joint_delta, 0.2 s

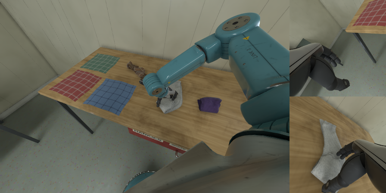R joints 110 42 -130 120 -109 95 -13, 415 -307 846, 0 -2 -100, 7 -100 2, 85, tips 15 -3 125, 22 97 126, 4 97 126. L joints 96 75 -89 116 56 -70 65, 516 380 952, 0 0 -100, -95 -30 1, 50, tips 15 -14 124, 21 -79 125, 4 -79 125. Torso joints 264. Base. Head -28 50. Camera 154 -36 1314, 57 -30 -77, -47 -88 0

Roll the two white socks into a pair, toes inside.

R476485494486484495516503t500498500i499501500m500503500 L500500500500500500500501t500500500i500500500m500500500 B500500500 E499500
